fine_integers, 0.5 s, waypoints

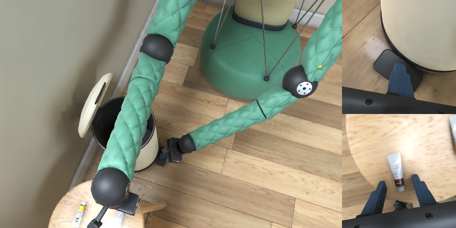R 994 -291 480, 15 1 -99, 1 -100 -1, 48. L 700 -273 31, 24 -54 -81, -91 -41 0, 0. Camera 1002 -130 1314, -38 -12 -92, -31 95 0
99350,-29072,47983,-31253,-81,-2432,4837,70006,-27338,3130,22679,-14679,7384,0

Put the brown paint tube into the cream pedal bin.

99547,-28990,46383,-31295,-84,-2040,4837,70012,-27265,2605,22736,-14687,7407,0
